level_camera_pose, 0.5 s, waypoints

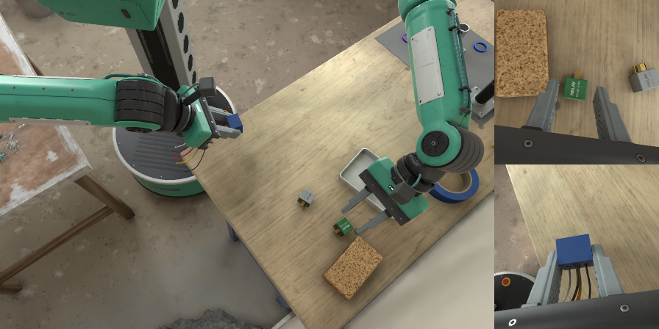R -37 574 348, 64 72 25, 36 0 -93, 31. L 210 611 160, -48 82 -31, -53 1 85, 37. Camera 1526, 0 91 41, 100 0 0
R491643337564572525536500407031 L552653290452582469447501585037

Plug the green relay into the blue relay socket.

R491643337564572525536500407001 L552665290452582469446500584037
